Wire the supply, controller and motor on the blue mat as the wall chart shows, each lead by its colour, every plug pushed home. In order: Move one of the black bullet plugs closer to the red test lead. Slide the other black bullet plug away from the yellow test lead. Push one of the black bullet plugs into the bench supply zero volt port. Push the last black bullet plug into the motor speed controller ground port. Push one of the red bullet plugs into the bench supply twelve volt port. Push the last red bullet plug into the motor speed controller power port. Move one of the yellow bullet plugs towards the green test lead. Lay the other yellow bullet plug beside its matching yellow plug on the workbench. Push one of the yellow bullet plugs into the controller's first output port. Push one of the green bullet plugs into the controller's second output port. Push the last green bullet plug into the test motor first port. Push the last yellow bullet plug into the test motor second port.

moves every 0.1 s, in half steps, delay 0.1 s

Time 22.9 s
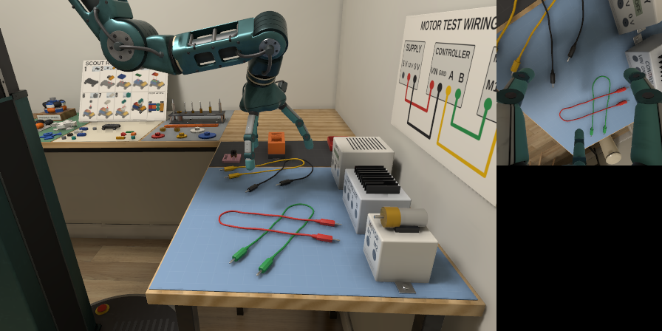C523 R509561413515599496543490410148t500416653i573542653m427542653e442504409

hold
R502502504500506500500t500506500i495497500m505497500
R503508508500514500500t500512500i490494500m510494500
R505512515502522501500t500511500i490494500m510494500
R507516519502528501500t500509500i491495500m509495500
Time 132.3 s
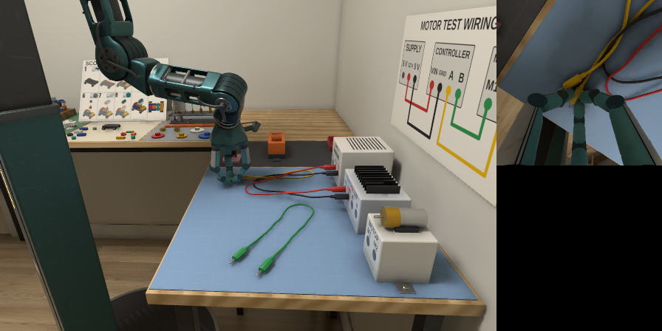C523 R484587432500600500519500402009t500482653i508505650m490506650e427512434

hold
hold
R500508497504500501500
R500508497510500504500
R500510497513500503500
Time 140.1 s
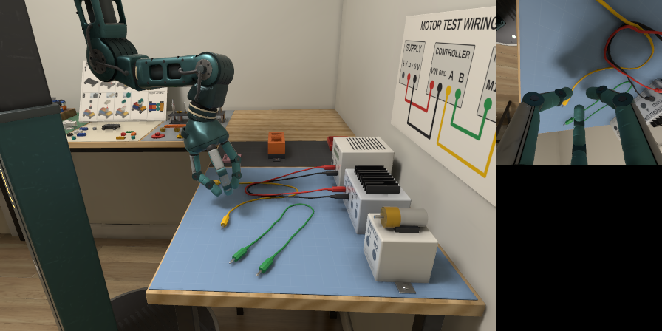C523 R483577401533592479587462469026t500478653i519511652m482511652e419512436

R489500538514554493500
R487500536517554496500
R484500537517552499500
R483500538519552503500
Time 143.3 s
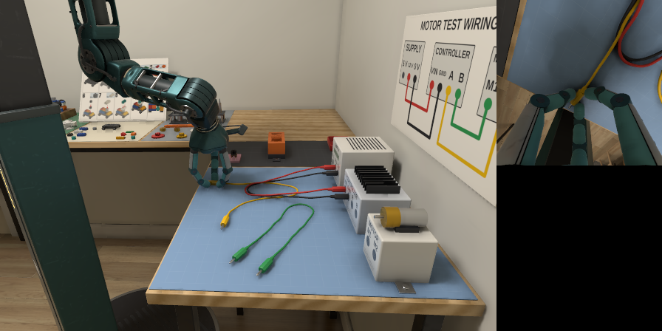C523 R473587430502600508493508401018t500485654i516509653m484509653e415512438

Rt500507495i491495495m509495495
hold
Rt500507497m506497498
Ri493496498m504498499
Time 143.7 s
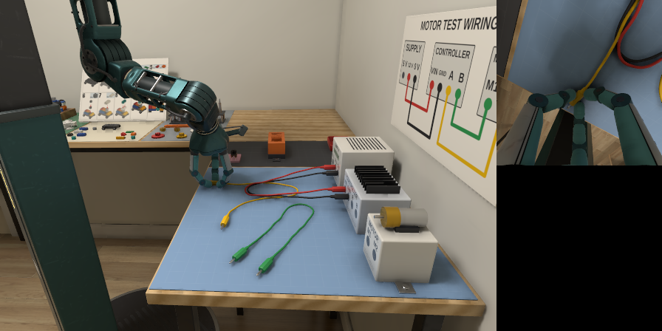C523 R474588429502600510493510401014t500485652i515509651m488507651e416513437

hold
hold
R497504503t500508497i492495497m504497498
R500504500i492495497
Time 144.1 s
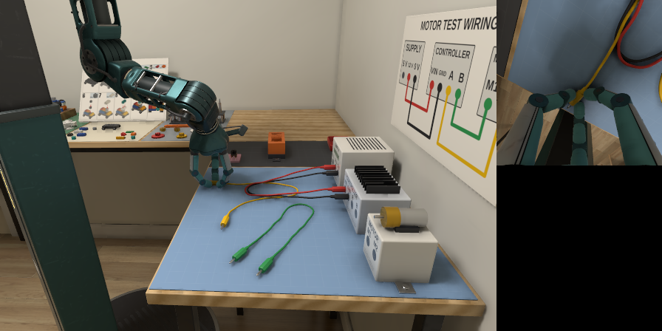C523 R473588429502600510493510401014t500485652i515509651m488507651e416513437

R500504500t500509496i492495496m505497497
Ri493495497
R499502502i494495497m504497498
Ri494495497
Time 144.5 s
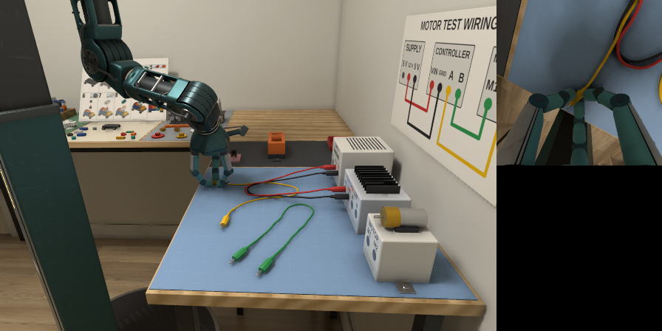C523 R474588429501599510493510401013t500485653i514508651m488507650e417513437

R499498502i494494497m503497499
R499494502i494494497m503497499
R500490500t500508496i495495497m501498499
R500488500t500506497i497496498m499499500
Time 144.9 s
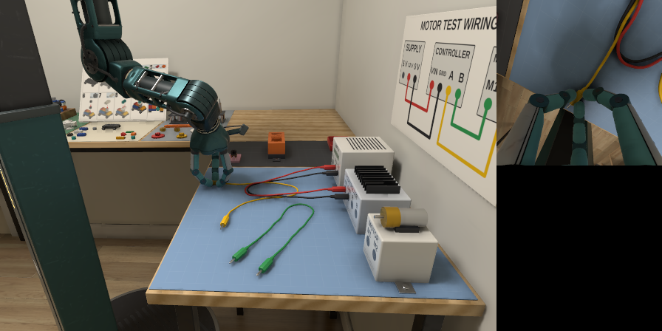C523 R474587429501599510493510401012t500486652i514508651m489506651e417513437

Ri497496498m499499500
Ri497495498m500499500
Ri497495498m500498499
Ri497495498m500498499
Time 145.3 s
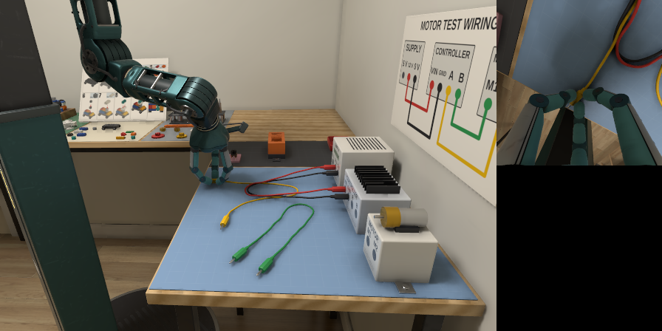C523 R474586429501599510493510401012t500486652i514508651m488507651e416513437

R500500500498498499500i498495498m500498499
R496500502493492496500i498495498m500498500
R495500503487482491500i497495498m500498500
R495498503484472488500i497495498m500498500
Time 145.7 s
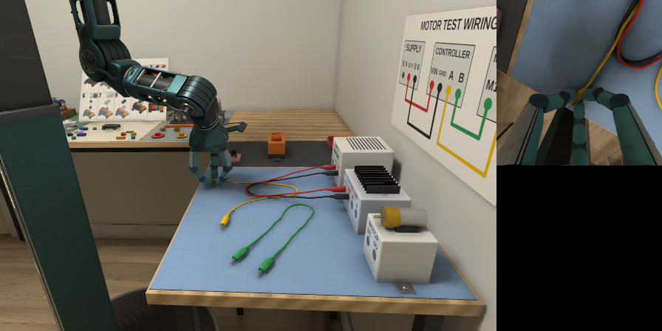C523 R473586429503600507498507400012t500486652i514508651m488507651e415513438

R493498502483466486500t500506497i498495498m500498499
R494496498488462484500i498495498m500498499
R494494492489458485500i498495498m500498499
R496494489489454485500i498495498m500498500
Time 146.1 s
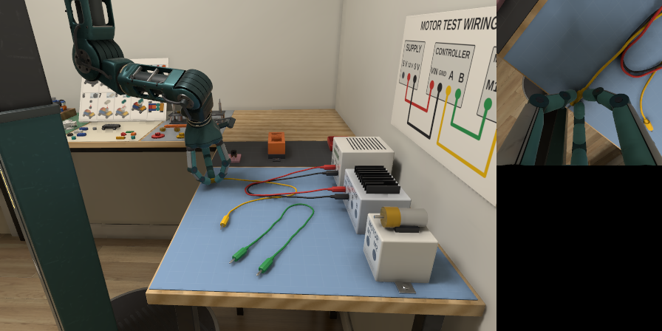C523 R472585429515599497528493404012t500486652i513508651m488507651e410512440

R495496490489454488500i498495498m500498500
R494498489485456490500i498495498m500498500
R495500488484456491500i498495498m500498499
R496500486484456491500i498495498m500498499
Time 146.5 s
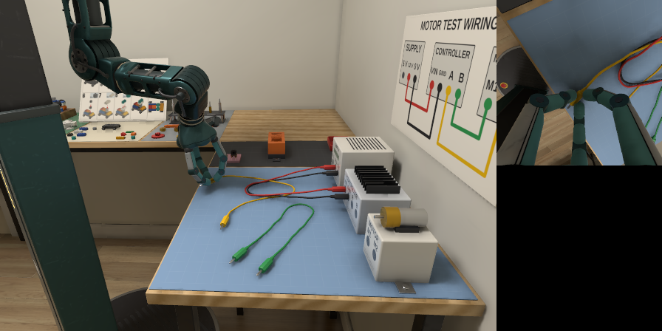C523 R471584426524597495555482418012t500486651i513508651m487507651e408512441

R496500483484456494500i498495499m500498500
R494500482483456498500i498495498m500498500
R494500482482456503500i498495498m500498500
R496500480480456504500i498495498m500497500
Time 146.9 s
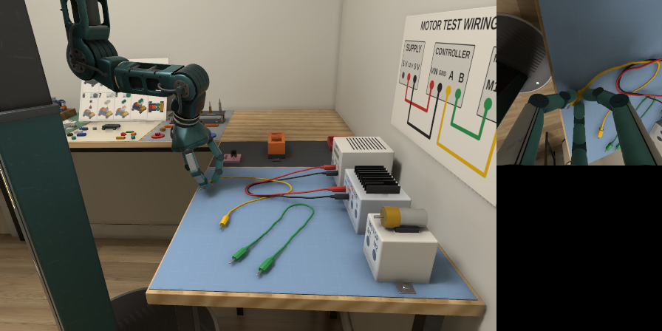C523 R470584422529595492580471448012t500487651i513508651m487507651e407512441

R497500479482456506500i498495498m500497499
R496500478483456507500i498495498m501497499
R495500475482456508500i498495498m501497499
R497500473481456507500i498495499m500497500
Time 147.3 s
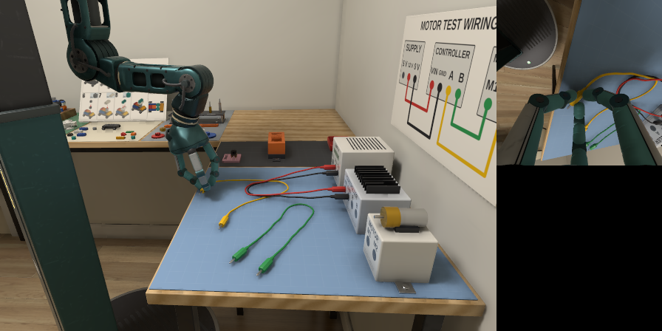C523 R469584417528595489594470481012t500487651i513508651m487507651e408512440

R496500470481456507500i498495499m500497500
R496500468482456508500i498495499m500497500
R496500465484456510500i498495498m500497499
R497500461482458511500i498495498m501497499
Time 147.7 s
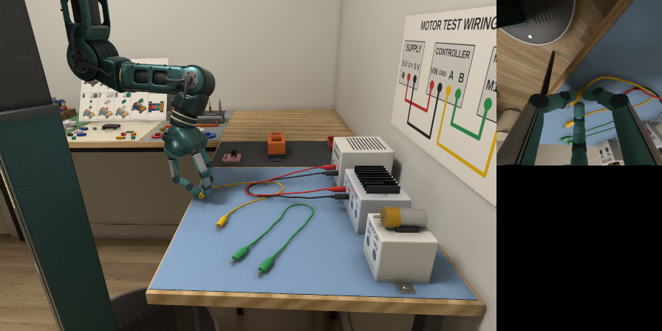C523 R468584410527595486595476518012t500487651i513508652m487507651e408512440

R500498455482458511500i497495498m501497499
R503500447487460515500t500506497i497494497m502496498
R507502440493466518500t500506498i498495498m501497499
R511508438498476517500t500506497i497495497m502496498
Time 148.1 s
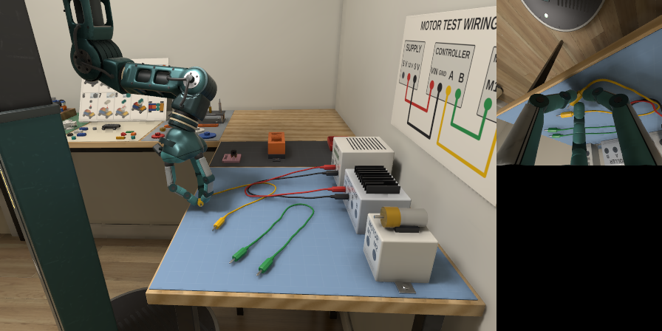C523 R469584398521597484588488547011t500487651i513507651m488507651e412512439

R517510441503486515500t500507497i496494497m502496498
R517510453504496511500i495494497m503495498
R513506469503500508500t500505498i497495498m502496499
R507504485t500502499i499498499m501499499
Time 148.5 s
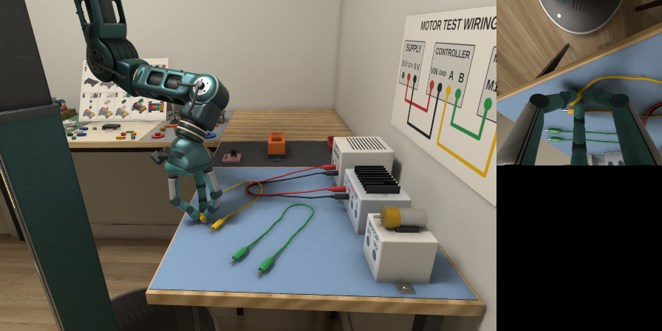C523 R472587388513598488585495552011t500487651i513507651m488507651e423512434

Rt500499500i501500500m499500500
Rt500499500i502501500m498501500
Rt500498500i502501500m498501500
Rt500498499i503502500m497502500
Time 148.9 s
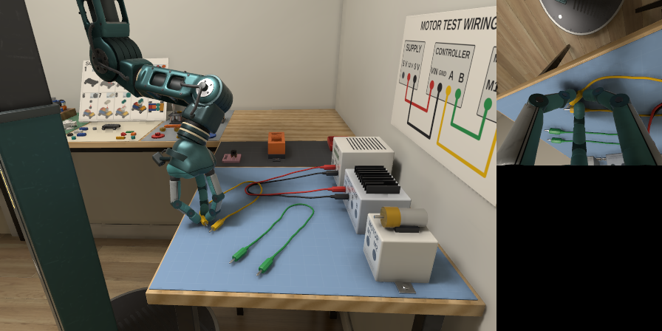C523 R472587388513598488585495552014t500485652i514508651m487508651e424512433

Rt500497499i504502500
Rt500498500
hold
hold
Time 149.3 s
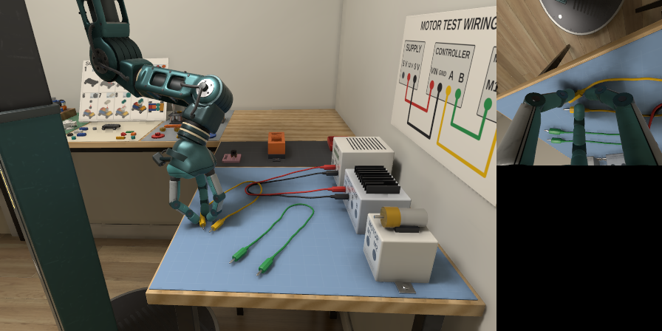C523 R472587388513598488585495552020t500482651i517510651m484509651e424512434

Ri499499500
hold
R500498500t500498500i500500501m499501500
R500494500
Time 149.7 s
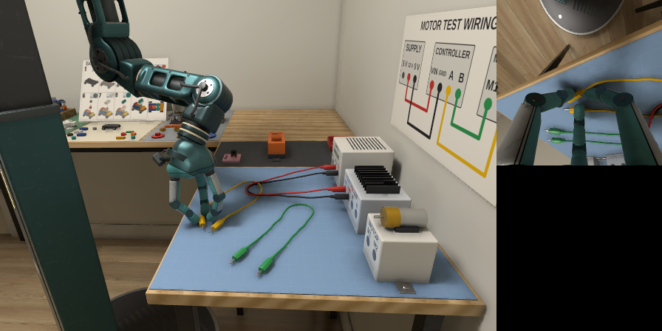C523 R472587388513598488585495552020t500482652i517510651m484509651e424512434

R500490500m499501501
R500480500t500498500i501500500m498501501
R500470500i501501500
R500464500t500498501
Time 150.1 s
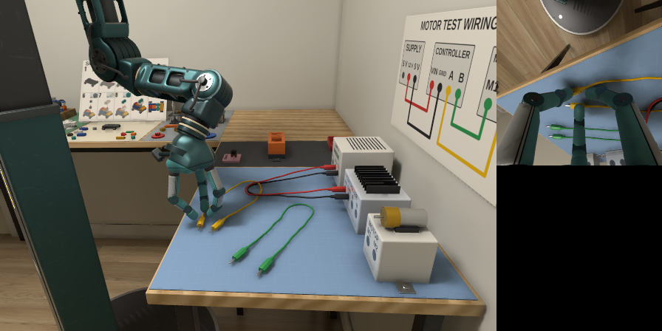C523 R472583388513598488585495552024t500480652i518510652m483510652e423512434

R500466500i501501501m499501501
R500476500
R500486500
hold
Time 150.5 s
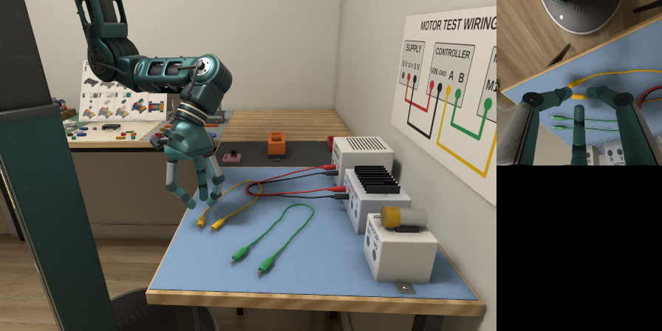C523 R472577388513598488585495552027t500478653i519511653m481511653e422512434

hold
hold
R510480495492492506500t500499500i501501500m499501500
R518460489483482517500
R525442487476474524500
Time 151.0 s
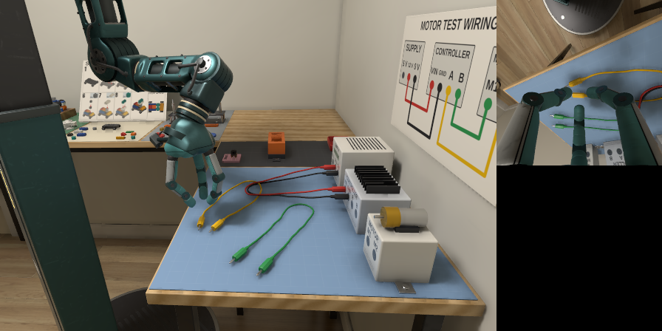C523 R473574387510598485583500555028t500478653i519511653m481511653e424512434

R529432488472470529500
R533426489469468529500
R533422492468468531500
R534418498467468532500
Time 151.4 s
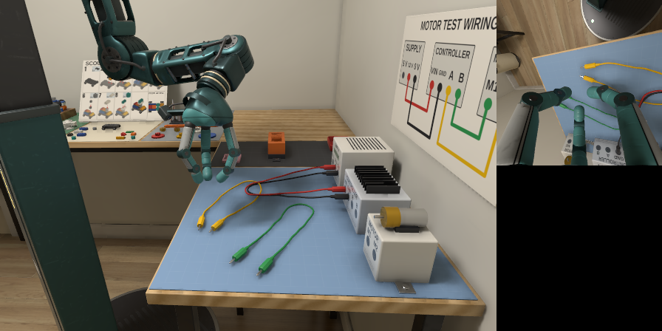C523 R480558384495593464566530569029t500477653i520512653m480512653e431511434

R534416503467470532500
R534416506467470532500
R532418509468472533500
R528426511471476530500
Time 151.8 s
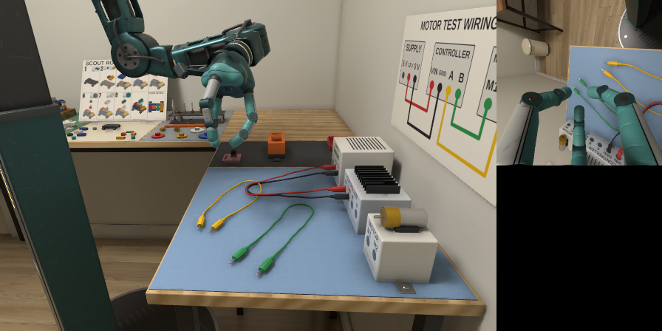C523 R486542383486581443542557571029t500477653i520512653m480512653e436510435

R523438510473480525500
R518452507479486519500
R515466505485490514500
R509482502492494506500
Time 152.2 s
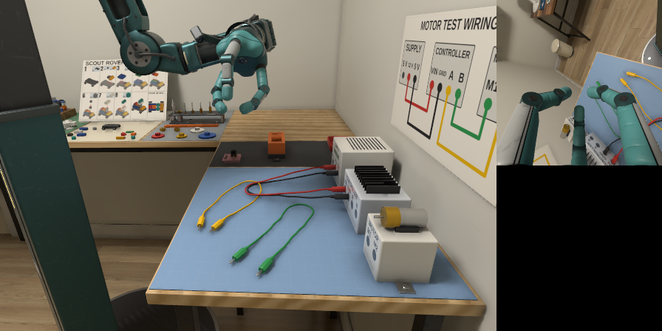C523 R491526385481564425517577561029t500477653i520512653m480512653e440509438

hold
R500500500500500500500
hold
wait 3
R500504500
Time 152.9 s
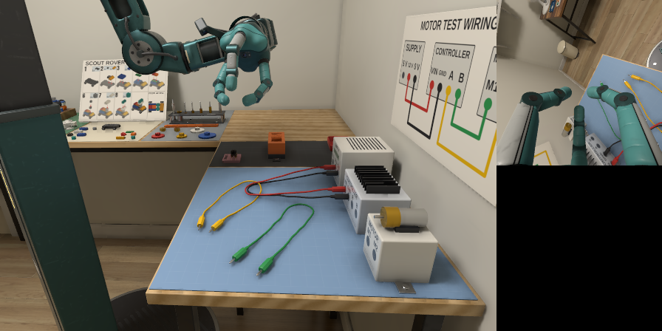C523 R492525385481562424515579560029t500477653i520512653m480512653e440509438

R500510500e500510500
R500522500e500524500
R500532500e500536500
R500542500e500540500
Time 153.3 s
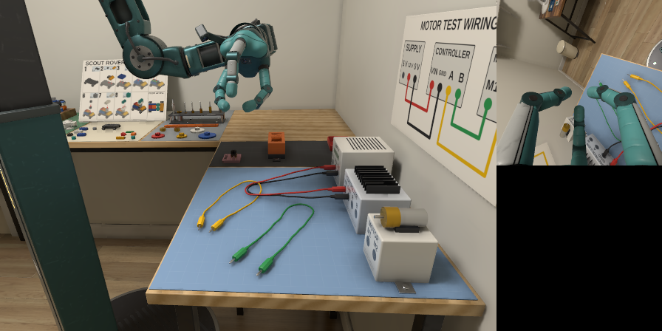C523 R492529385481562424515579560029t500477653i520512653m480512653e440512438

R500550500e497542500
R500550500e498542499
R500544500e500542500
R500544500e500542500
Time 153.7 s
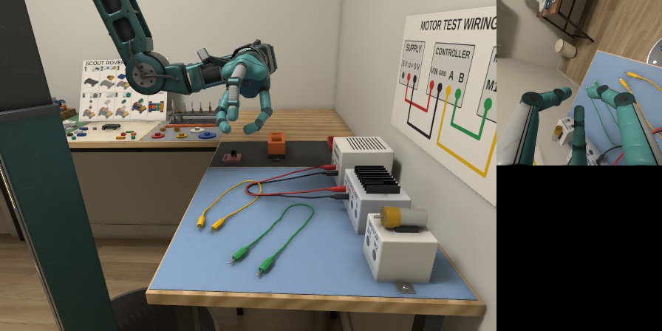C523 R492539385481562424515579560029t500477653i520512653m480512653e440521438

R500542500e500542500
R500538500e500542500
R500538500e500542500
R500540500e500542500
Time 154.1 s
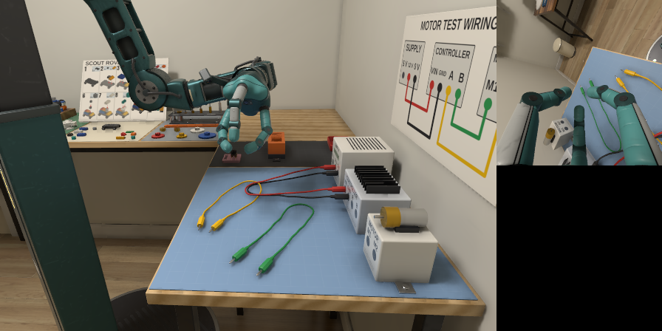C523 R492548385481562424515579560029t500477653i520512653m480512653e440530438

R500542500e500542500
R500542500e500542500
R500542500e500542500
R500542500e500542500
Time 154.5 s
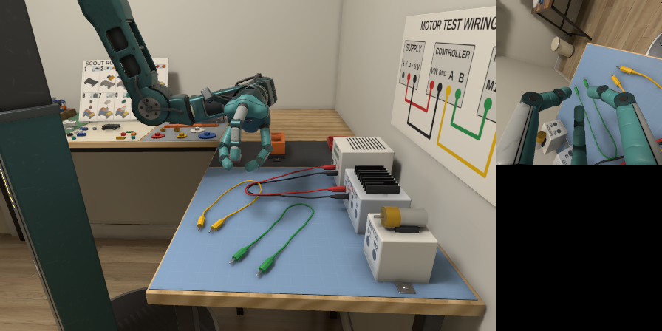C523 R492557385481562424515579560029t500477653i520512653m480512653e440539438

R500542500e500542500
R500540500e500542500
R499540502e500542500
R500534500e500542500
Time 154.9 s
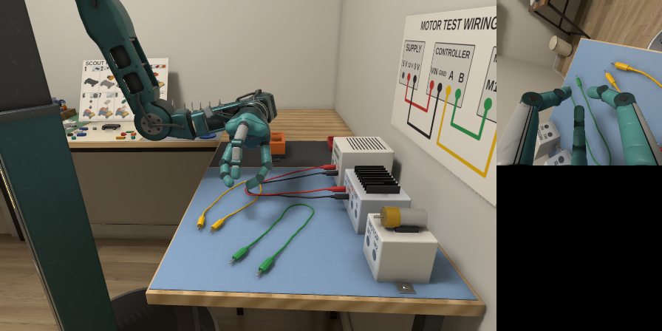C523 R492567385481562424515579560029t500477653i520512653m480512653e440548438

R500524500e500536500
R500512500e500520500
hold
R500500500
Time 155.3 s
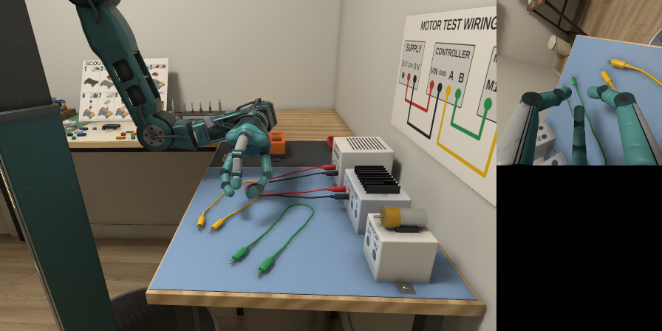C523 R492571385481562424515579560029t500477653i520512653m480512653e440556438

hold
hold
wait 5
R481514497500508500500t500501499i499499499m501499499
R461528493500514500500t500504499i494497498m506497498
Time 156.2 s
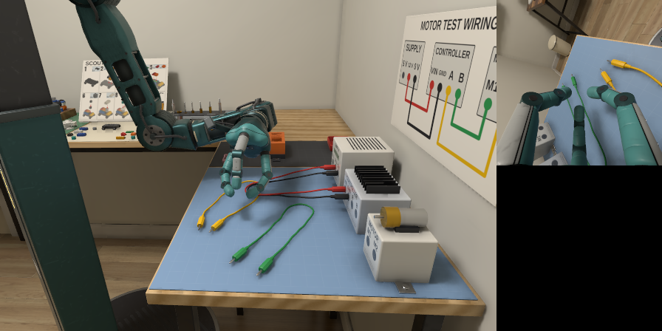C523 R492571385481562424515579560029t500477653i520512653m480512653e439556438

R454540489500516500500t500501500i499499500m501499500
R455548490500516500500t500502499i497498499m503498499
R470548495t500499501i502501501m498501501
R484542497
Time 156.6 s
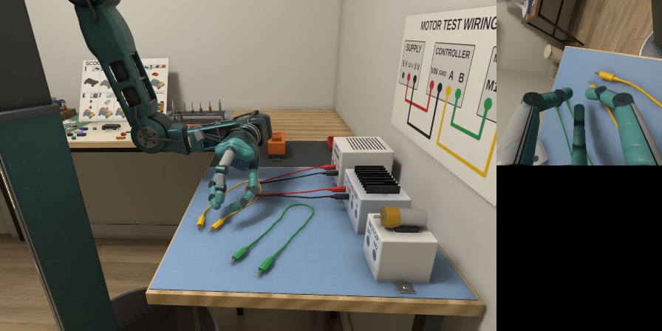C523 R482580383472562426522579558023t500480652i517510652m483510652e436557437

R493532499502502501500t500499501
R497520500t500502500i498499500m502499500
R500512500500500500500t500506500i493496500m504498500
R500508500i491495500
